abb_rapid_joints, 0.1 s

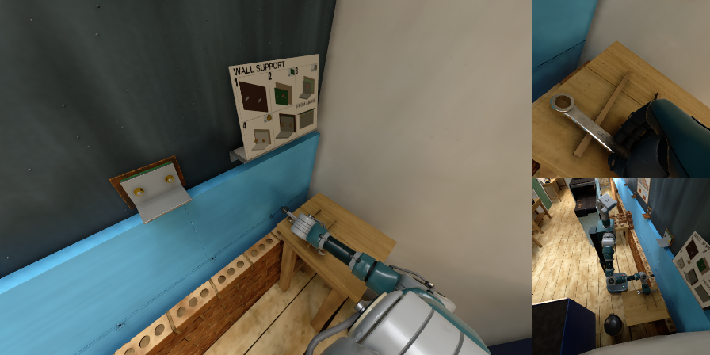R joints -7 44 -8 99 6 -79 97, 424 -439 821, 11 5 -99, 22 -98 -2, 13, tips 16 35 123, 19 64 125, 3 62 125, -12 60 121, -28 61 109. Torso joints 810. Base. Head -32 40. Camera 124 -50 1541, 65 -40 -65, -53 -85 0
MoveAbsJ [-6.6,44.2,-8.2,98.7,5.8,-79.5,97.1], vmax, fine, tool0;
g_MoveTo 13.1;
Set_thumb [16.3,34.6,123.0];
Set_index [18.9,63.6,124.9];
Set_middle [3.3,61.7,124.7];
Set_ring [-12.4,59.7,121.5];
Set_little [-27.8,60.8,109.4];
Set_torso [809.9];
Set_base [0.0,0.0,0.0];
Set_head [-31.9,40.0];

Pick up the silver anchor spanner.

MoveAbsJ [-6.6,44.4,-7.9,99.5,6.1,-80.2,96.9], vmax, fine, tool0;
g_MoveTo 0.0;
Set_thumb [18.4,64.0,109.0];
Set_index [19.9,43.0,116.9];
Set_middle [4.7,49.7,119.9];
Set_ring [-11.5,53.5,118.9];
Set_little [-27.4,59.0,109.4];
Set_head [-31.8,40.0];
